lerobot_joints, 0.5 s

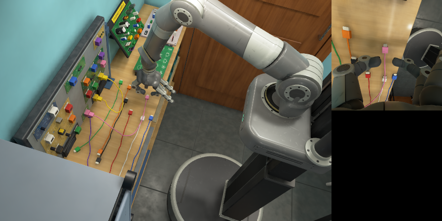R joints 4 68 -15 95 27 27 122, 562 -152 851, -4 -1 -100, -99 -16 4, 25, tips 0 -25 158, 30 125 157, 0 23 160, -30 125 157. Torso joints 983. Base. Camera 342 651 1946, 8 -56 -83, -95 -31 11
{"j1.pos": 4.2, "j2.pos": 67.8, "j3.pos": -15.0, "j4.pos": 95.0, "j5.pos": 27.3, "j6.pos": 27.4, "j7.pos": 121.6, "grip.pos": 17, "thumb_x.pos": 0.0, "thumb_y.pos": -25.4, "thumb_z.pos": 157.7, "index_x.pos": 30.3, "index_y.pos": 125.0, "index_z.pos": 156.7, "middle_x.pos": 0.0, "middle_y.pos": 23.3, "middle_z.pos": 160.2, "ring_x.pos": -30.3, "ring_y.pos": 124.8, "ring_z.pos": 156.8, "t1.pos": 983.0, "forward.pos": 0.0, "left.pos": 0.0, "turn_left.pos": 0.0}

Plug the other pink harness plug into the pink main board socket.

{"j1.pos": 4.6, "j2.pos": 70.1, "j3.pos": -14.6, "j4.pos": 93.2, "j5.pos": 28.1, "j6.pos": 26.5, "j7.pos": 121.6, "grip.pos": 17, "thumb_x.pos": 0.0, "thumb_y.pos": -24.9, "thumb_z.pos": 157.7, "index_x.pos": 30.3, "index_y.pos": 125.2, "index_z.pos": 157.0, "middle_x.pos": 0.0, "middle_y.pos": 23.6, "middle_z.pos": 160.3, "ring_x.pos": -30.3, "ring_y.pos": 124.7, "ring_z.pos": 156.3, "t1.pos": 982.9, "forward.pos": 0.1, "left.pos": 0.0, "turn_left.pos": 0.0}
